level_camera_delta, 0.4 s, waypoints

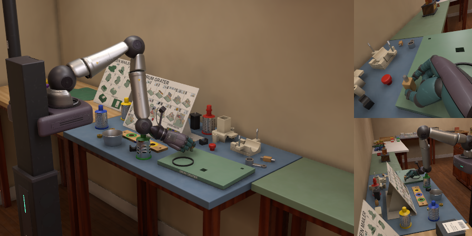R 62 823 2036, 58 58 57, 72 -4 -69, 7, tips 15 31 124, 15 62 125, 7 44 65, -10 42 58, -21 41 52. Base. Camera 1759, 0 32 95, 100 0 0

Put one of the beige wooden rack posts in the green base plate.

R499504499500501498493t500506499i501495499m500500500r500501500l500500500 B500500500
